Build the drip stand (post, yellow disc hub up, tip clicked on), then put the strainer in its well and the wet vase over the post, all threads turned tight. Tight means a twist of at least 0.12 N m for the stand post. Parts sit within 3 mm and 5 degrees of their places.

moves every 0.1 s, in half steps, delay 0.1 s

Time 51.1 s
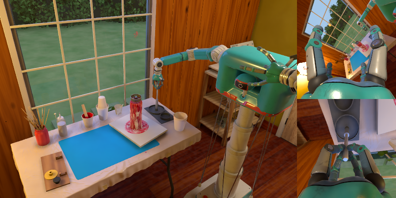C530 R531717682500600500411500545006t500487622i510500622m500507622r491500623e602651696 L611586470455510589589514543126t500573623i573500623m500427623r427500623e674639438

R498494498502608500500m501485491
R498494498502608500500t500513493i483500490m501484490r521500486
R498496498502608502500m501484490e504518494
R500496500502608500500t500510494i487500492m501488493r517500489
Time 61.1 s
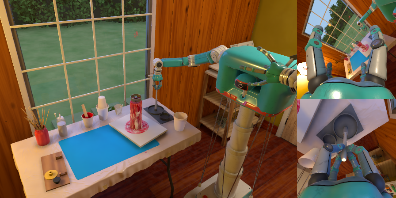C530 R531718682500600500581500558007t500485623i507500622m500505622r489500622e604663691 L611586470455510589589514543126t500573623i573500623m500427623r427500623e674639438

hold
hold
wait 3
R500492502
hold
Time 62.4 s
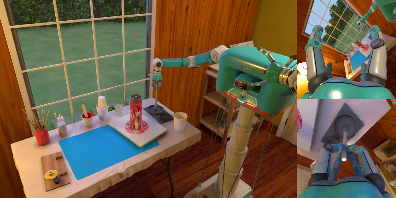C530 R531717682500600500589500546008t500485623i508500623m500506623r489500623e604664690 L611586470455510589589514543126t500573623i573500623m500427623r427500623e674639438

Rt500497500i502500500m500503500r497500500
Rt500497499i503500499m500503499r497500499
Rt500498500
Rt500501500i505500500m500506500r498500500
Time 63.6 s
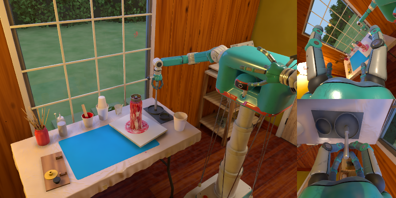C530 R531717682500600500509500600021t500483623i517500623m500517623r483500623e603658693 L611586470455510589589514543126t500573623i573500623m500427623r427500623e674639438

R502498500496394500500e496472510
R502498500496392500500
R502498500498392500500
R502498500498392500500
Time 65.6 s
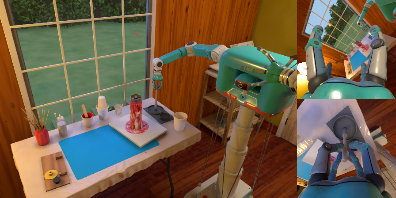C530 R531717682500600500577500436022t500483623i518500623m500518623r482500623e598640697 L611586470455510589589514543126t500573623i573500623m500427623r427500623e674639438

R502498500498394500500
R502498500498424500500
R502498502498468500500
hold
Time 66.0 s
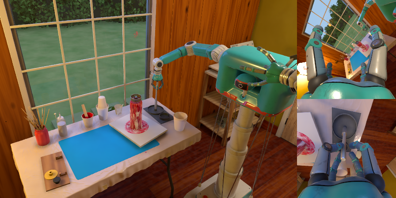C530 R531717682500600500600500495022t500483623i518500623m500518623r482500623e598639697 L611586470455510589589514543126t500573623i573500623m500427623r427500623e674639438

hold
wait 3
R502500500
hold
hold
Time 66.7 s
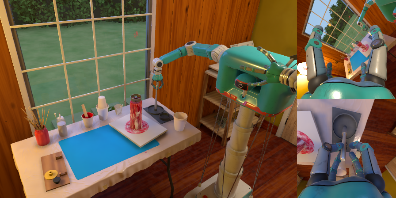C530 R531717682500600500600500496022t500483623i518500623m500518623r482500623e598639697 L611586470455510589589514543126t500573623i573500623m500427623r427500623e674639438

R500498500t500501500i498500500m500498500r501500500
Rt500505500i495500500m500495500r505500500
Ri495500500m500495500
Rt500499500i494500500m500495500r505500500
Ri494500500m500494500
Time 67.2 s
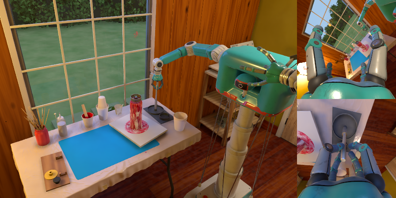C530 R531717682500600500600500496017t500485624i515500624m500515623r485500623e598639697 L611586470455510589589514543126t500573623i573500623m500427623r427500623e674639438

Ri494500500m500494500r500500499
Ri494500500m500494500
Ri494500500m500494500
Ri494500499m500494499
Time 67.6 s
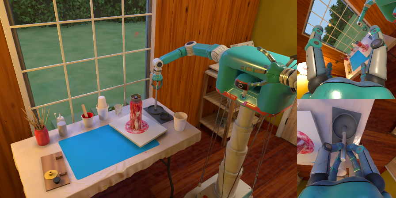C530 R531717682500600500600500496013t500482623i509500624m500509624r485500623e598639697 L611586470455510589589514543126t500573623i573500623m500427623r427500623e674639438

Rt500504498i493500496m500493496r506500498
Rt500509496i488500492m500488492r512500495
Ri488500492m500488492r512500495
Rt500508496i487500491m500487492r512500494
R502496502502532500500t500509496i485500490m500486491r513500493
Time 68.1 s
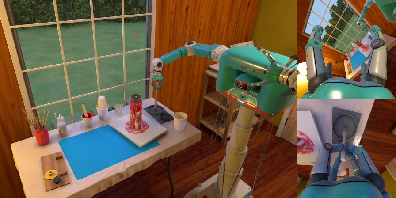C530 R531717682500600500600500496008t500485622i506500623m500506623r488500622e598639697 L611586470455510589589514543126t500573623i573500623m500427623r427500623e674639438

R502498502502576500500i485500491
R500498502502600500500i484500490m500485491r514500493
R500496502502608500500t500510495i482500488m500483489r516500491e500502500
R500496502502608500500t500512494i481500487m500482488r517500490
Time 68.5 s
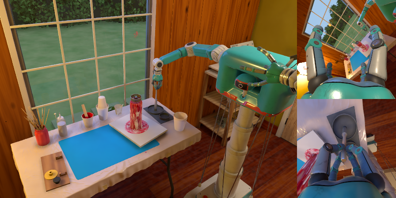C530 R531717682500600500581500441007t500485622i506500623m500506623r488500622e598640697 L611586470455510589589514543126t500573623i573500623m500427623r427500623e674639438

R502496502504608500500i480500487r518500490
R502496500502608498500
R502496500502608500500r517500490
R502496500502608500500
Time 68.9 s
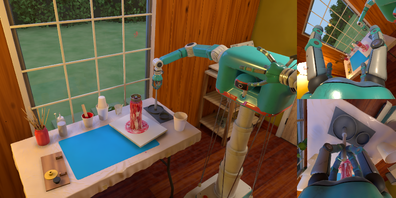C530 R531717682500600500512500401006t500485622i506500623m500505622r488500622e599641697 L611586470455510589589514543126t500573623i573500623m500427623r427500623e674639438

R502496500502608500500
R502496500502608500500
R502496500502608498500
R502496500502606498500
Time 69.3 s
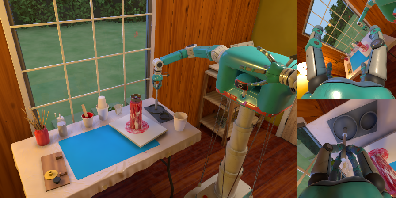C530 R531718682500600500435500424006t500485622i506500623m500505622r488500622e600644697 L611586470455510589589514543126t500573623i573500623m500427623r427500623e674639438

R500496500502608500500
R502496498502608500500
R502496498502608500500
R502496498502608500500
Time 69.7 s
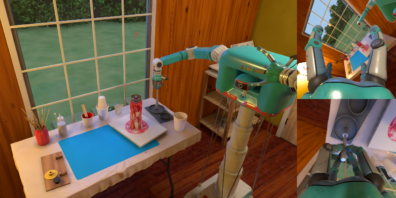C530 R531718682500600500400500496006t500485622i506500623m500505622r488500622e601647697 L611586470455510589589514543126t500573623i573500623m500427623r427500623e674639438

R500496498502606500500
R500496500502606500500
R500496500502608500500
R500496498502608500500
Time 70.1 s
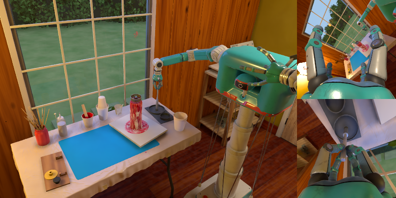C530 R531718682500600500428500570006t500485622i506500623m500505622r488500622e602651696 L611586470455510589589514543126t500573623i573500623m500427623r427500623e674639438

R500496498502608500500
R500496498502610500500e502516494
R500496500502608500500
R500496500502608500500
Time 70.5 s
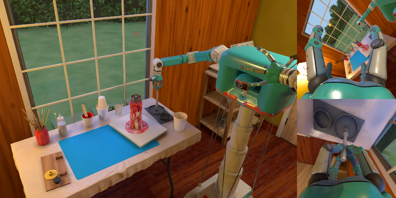C530 R531718682500600500503500600006t500485622i506500623m500505622r488500622e603656694 L611586470455510589589514543126t500573623i573500623m500427623r427500623e674639438

R500494500502608500500
R498494498502608500500
R498496498502606500500
R500494500502576500500
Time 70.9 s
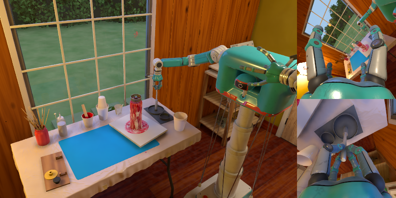C530 R531718682500600500575500566006t500485622i506500623m500505622r488500622e604662692 L611586470455510589589514543126t500573623i573500623m500427623r427500623e674639438

R502494500500532500500
hold
hold
hold
hold
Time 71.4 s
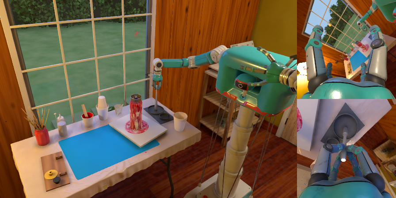C530 R531718682500600500589500546006t500485622i506500623m500505622r488500622e604665690 L611586470455510589589514543126t500573623i573500623m500427623r427500623e674639438

R500494502
R500492502
hold
R500492500
hold
Rt500511494i482500488m500483489r516499491
Rt500505497i491500495m500492495r507500496
Rt500499500i501500500m500501500r499500500
Rt500498500i502500500m500502500r498500500
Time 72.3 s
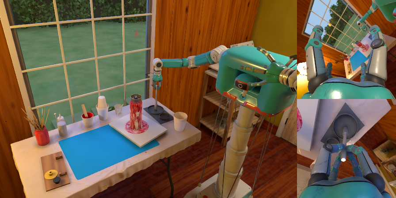C530 R531718682500600500589500546008t500485623i507500623m500506623r488500622e604664690 L611586470455510589589514543126t500573623i573500623m500427623r427500623e674639438

Rt500497500i503500500m500503500r497500500
Rt500496500i503500500m500503500r497500500
Rt500498500
Rt500501500i506500500m500506500r499500500
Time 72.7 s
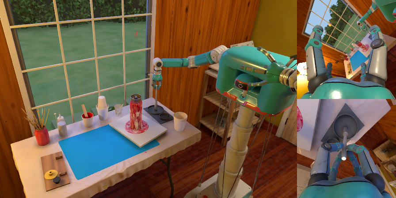C530 R531717682500600500589500546015t500481623i510500624m500509623r485500623e604664690 L611586470455510589589514543126t500573623i573500623m500427623r427500623e674639438

Ri508500499m500508500r499500500
R502500500500468500500r499500500
R502500500500422500500i504500500
R502498502498398500500
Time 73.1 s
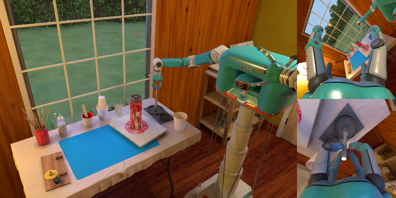C530 R531717682500600500579500562020t500483623i517500623m500516623r483500623e604664691 L611586470455510589589514543126t500573623i573500623m500427623r427500623e674639438

R502496502498394500500e495466516
R502498500498394500500
R502498500498392500500
R502498500496392500500
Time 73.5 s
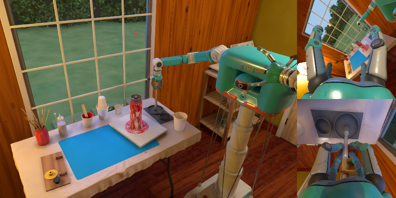C530 R531717682500600500509500600022t500482623i518500623m500517623r483500623e603657694 L611586470455510589589514543126t500573623i573500623m500427623r427500623e674639438

R502498502496392500500
R502498502498392500500
R500496500498392502500
R502498500498394500500
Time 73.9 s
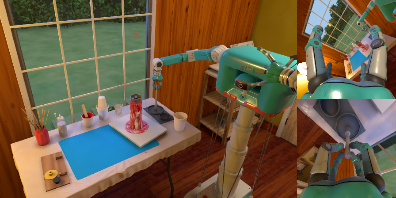C530 R531717682500600500433500574022t500482623i518500624m500517623r483500623e602652695 L611586470455510589589514543126t500573623i573500623m500427623r427500623e674639438

R502498500498392500500
R502498502498392500500
R502498502498392500500
R502498500496394500500
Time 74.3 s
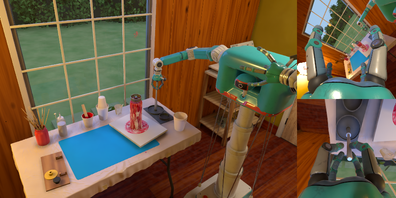C530 R531717682500600500400500501022t500482623i518500623m500517623r483500623e601648696 L611586470455510589589514543126t500573623i573500623m500427623r427500623e674639438

R502498500496394500500
R500498500498392502500
R500498500498392502500
R502498502498392500500
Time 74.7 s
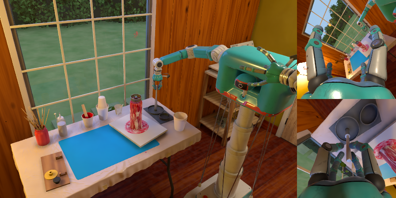C530 R531717682500600500431500428022t500482623i518500623m500518623r483500623e600645697 L611586470455510589589514543126t500573623i573500623m500427623r427500623e674639438

R502498502498392500500
R502496500498392500500
R502496500498392500500
R502498500498392500500
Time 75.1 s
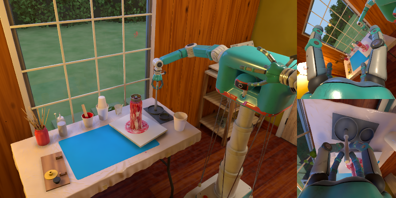C530 R531717682500600500506500400022t500482623i518500623m500518623r483500623e599642697 L611586470455510589589514543126t500573623i573500623m500427623r427500623e674639438

R500498500496392502500
R502498500496392500500
R502498502498392500500
R502498502498392502500r501500500
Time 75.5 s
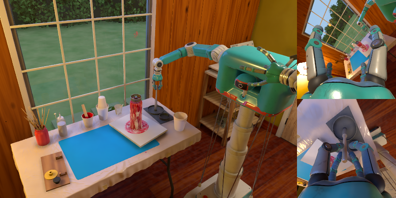C530 R531717682501600500577499437022t500482623i518500623m500518623r481500623e598640697 L611586470455510589589514543126t500573623i573500623m500427623r427500623e674639438

R502498500498394502500
R502496500498426500500
R500496502498470500500
R500498502
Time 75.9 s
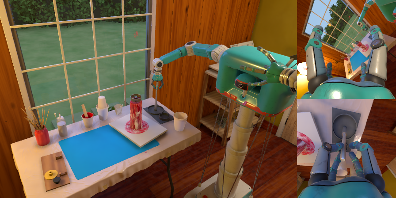C530 R531717682500600500600500495022t500482623i518500623m500518623r482500623e598639697 L611586470455510589589514543126t500573623i573500623m500427623r427500623e674639438

hold
hold
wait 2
R502500500
hold
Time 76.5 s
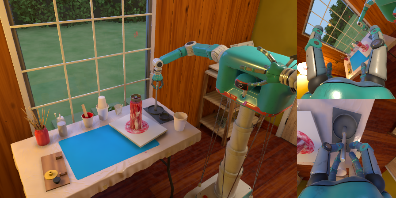C530 R531717682500600499600500496022t500482623i518500623m500518623r482500623e598639697 L611586470455510589589514543126t500573623i573500623m500427623r427500623e674639438

hold
R500498500i498500500m500498500r502500500
Rt500504501i494500500m500495500r505500500
Rt500504500r505500500
Rt500505500i494500500m500495500r506500500
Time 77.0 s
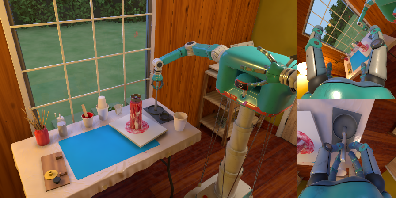C530 R531718682500600499600500496018t500484623i515500624m500516623r484500624e598639697 L611586470455510589589514543126t500573623i573500623m500427623r427500623e674639438

Rt500500499i494500500m500495500r500500499
Ri494500500m500495500
Ri494500500m500494500
Ri493500499m500494500
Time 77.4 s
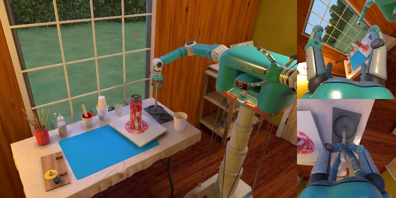C530 R531718682500600499600500496013t500484623i509500624m500510624r484500623e598639697 L611586470455510589589514543126t500573623i573500623m500427623r427500623e674639438

Rm500494500
Rt500501500i496500498m500497498r503500499
Rt500505498i491500494m500491494r508500496
Rt500506497i489500493m500490493r510500495
Rt500506497m500490494
R502496502502532500500t500506497i488500493m500489493r511500495
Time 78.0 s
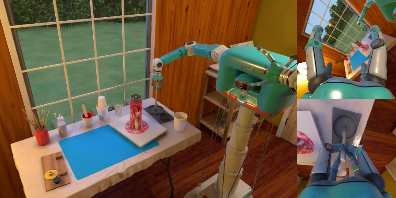C530 R531718682500600499600500496008t500485622i505500623m500507623r485500622e598639697 L611586470455510589589514543126t500573623i573500623m500427623r427500623e674639438

R502496502502574500500t500507496i486500491m500487492r512500494e498500500
R502496502502598500500t500509496i484500490m500485491r514500493
R500496502502604500500t500509495i483500489m500484490r515500492
R500496502502604500500t500510495i482500488m500483489r516500492
